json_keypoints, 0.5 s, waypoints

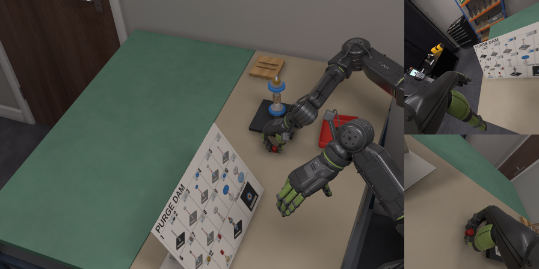R 450 -421 15, 0 1 -100, 71 -71 0, 13, tips 15 31 125, 24 58 126, 7 59 126, -10 40 66, -21 39 60. L 525 75 364, 0 0 -100, -100 0 0, 96, tips 15 12 123, 21 -106 124, 4 -106 125, -13 -107 122, -28 -104 102. Base. Camera 838 887 1459, -8 -71 -70, -97 21 -10
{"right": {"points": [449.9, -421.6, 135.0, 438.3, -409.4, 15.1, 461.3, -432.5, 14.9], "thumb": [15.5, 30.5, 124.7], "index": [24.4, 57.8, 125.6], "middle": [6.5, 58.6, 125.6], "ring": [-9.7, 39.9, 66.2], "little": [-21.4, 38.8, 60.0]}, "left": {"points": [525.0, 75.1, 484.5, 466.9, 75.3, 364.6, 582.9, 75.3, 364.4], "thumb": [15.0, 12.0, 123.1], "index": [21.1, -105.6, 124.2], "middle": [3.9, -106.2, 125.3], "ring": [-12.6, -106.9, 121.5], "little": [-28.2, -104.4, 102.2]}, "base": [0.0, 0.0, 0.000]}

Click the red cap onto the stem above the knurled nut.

{"right": {"points": [450.2, -421.9, 134.0, 443.1, -414.2, 14.0, 457.2, -428.4, 13.9], "thumb": [16.8, 43.9, 121.0], "index": [23.0, 52.7, 123.7], "middle": [5.6, 54.0, 123.7], "ring": [-9.7, 40.4, 63.6], "little": [-20.5, 39.4, 56.4]}, "left": {"points": [525.2, 74.7, 484.4, 467.1, 75.0, 364.4, 583.1, 75.0, 364.3]}, "base": [0.0, 0.0, -0.001]}
